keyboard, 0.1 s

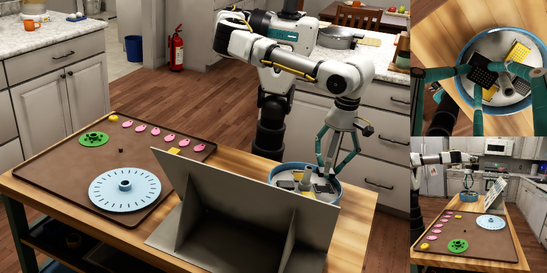R 379 612 897, -1 100 1, -100 -1 -2, 32, tips 0 -20 198, 21 11 199, -20 11 199. Base. Camera 728, 3 50 87, 100 -5 0

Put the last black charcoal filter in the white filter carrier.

> f6 x15
